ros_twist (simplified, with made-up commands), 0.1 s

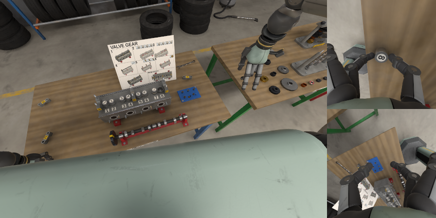R 492 -441 315, -1 0 -100, -99 17 1, 42, tips 0 -31 145, 23 103 129, 0 29 147, -23 102 129. L 229 605 29, 0 0 -100, 99 16 0, 31, tips 0 26 145, 23 -102 130, 0 -24 146, -23 -102 130. Base. Camera 115 -7 783, 44 -6 -90, -13 -99 0

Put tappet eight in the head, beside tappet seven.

right_twist: {linear: {x: 0.000, y: 0.000, z: 0.000}, angular: {x: 0.00, y: 0.00, z: 0.00}}
right_gripper: {position: 0.042}
right_thumb: {thumb_x: 0.000, thumb_y: 0.000, thumb_z: 0.000}
right_index: {index_x: 0.000, index_y: 0.000, index_z: 0.000}
right_middle: {middle_x: 0.000, middle_y: 0.000, middle_z: 0.000}
right_ring: {ring_x: 0.000, ring_y: 0.000, ring_z: 0.000}
left_twist: {linear: {x: 0.000, y: 0.000, z: 0.000}, angular: {x: 0.00, y: 0.00, z: 0.00}}
left_gripper: {position: 0.015}
left_thumb: {thumb_x: 0.000, thumb_y: -0.058, thumb_z: -0.020}
left_index: {index_x: 0.000, index_y: 0.040, index_z: 0.030}
left_middle: {middle_x: 0.000, middle_y: 0.079, middle_z: -0.030}
left_ring: {ring_x: 0.000, ring_y: 0.033, ring_z: 0.036}
cmd_vel: {linear: {x: 0.000, y: 0.000}, angular: {z: 0.00}}
